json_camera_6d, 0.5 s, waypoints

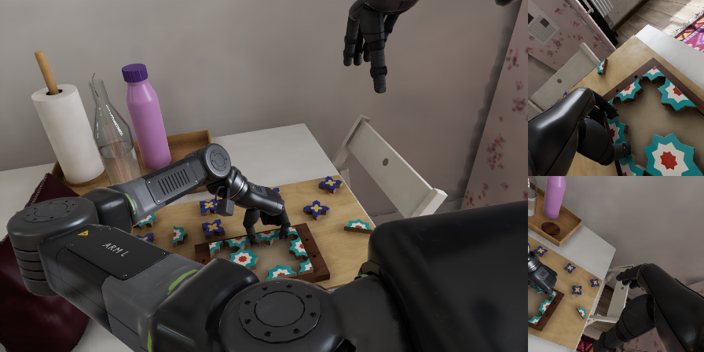R 151 -159 584, 6 82 57, -15 -56 82, 96, tips 15 -12 123, 21 106 124, 4 106 125, -13 107 122, -28 104 102. L 9 130 838, 6 82 57, -97 17 -14, 25, tips 15 -19 125, 15 -74 126, 7 -45 63, -10 -43 56, -22 -42 51. Base. Camera 621, -6 -82 -57
{"right": {"position": [0.151, -0.159, 0.584], "rotation": [-0.986, 0.138, -0.092, -0.154, -0.556, 0.817], "gripper": 0.096, "thumb": [0.015, -0.012, 0.123], "index": [0.021, 0.106, 0.124], "middle": [0.004, 0.106, 0.125], "ring": [-0.013, 0.107, 0.122], "little": [-0.028, 0.104, 0.102]}, "left": {"position": [0.009, 0.130, 0.838], "rotation": [0.218, 0.550, -0.806, -0.974, 0.174, -0.144], "gripper": 0.025, "thumb": [0.015, -0.019, 0.125], "index": [0.015, -0.074, 0.126], "middle": [0.007, -0.045, 0.063], "ring": [-0.010, -0.043, 0.056], "little": [-0.022, -0.042, 0.051]}, "base": [0.000, 0.000, 0.000]}

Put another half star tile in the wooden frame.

{"right": {"position": [0.151, -0.159, 0.584], "rotation": [-0.986, 0.138, -0.092, -0.154, -0.556, 0.817], "gripper": 0.096, "thumb": [0.015, -0.012, 0.123], "index": [0.021, 0.106, 0.124], "middle": [0.004, 0.106, 0.125], "ring": [-0.013, 0.107, 0.122], "little": [-0.028, 0.104, 0.102]}, "left": {"position": [0.009, 0.129, 0.837], "rotation": [0.218, 0.550, -0.806, -0.974, 0.174, -0.144], "gripper": 0.032, "thumb": [0.016, -0.015, 0.125], "index": [0.015, -0.078, 0.126], "middle": [0.007, -0.044, 0.066], "ring": [-0.010, -0.041, 0.058], "little": [-0.022, -0.042, 0.053]}, "base": [0.000, 0.000, 0.000]}
